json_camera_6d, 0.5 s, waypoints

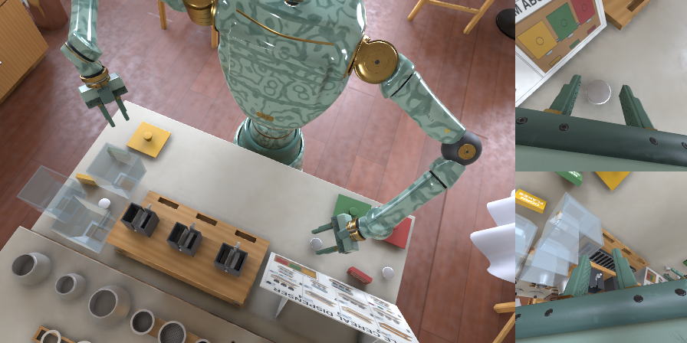R -399 -151 1026, 17 71 69, 83 -48 29, 32. L 192 223 1135, -74 36 56, -13 -90 41, 56. Base. Camera 1153, 7 -42 -90
{"right": {"position": [-0.399, -0.151, 1.026], "rotation": [-0.530, -0.525, 0.666, 0.831, -0.475, 0.288], "gripper": 0.032}, "left": {"position": [0.192, 0.223, 1.135], "rotation": [-0.658, -0.233, -0.716, -0.129, -0.902, 0.413], "gripper": 0.056}, "base": [0.000, 0.000, 0.000]}

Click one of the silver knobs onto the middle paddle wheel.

{"right": {"position": [-0.399, -0.150, 1.026], "rotation": [-0.530, -0.525, 0.665, 0.831, -0.475, 0.288], "gripper": 0.032}, "left": {"position": [0.187, 0.236, 1.158], "rotation": [-0.651, -0.236, -0.721, -0.127, -0.903, 0.411], "gripper": 0.056}, "base": [0.000, 0.000, 0.000]}
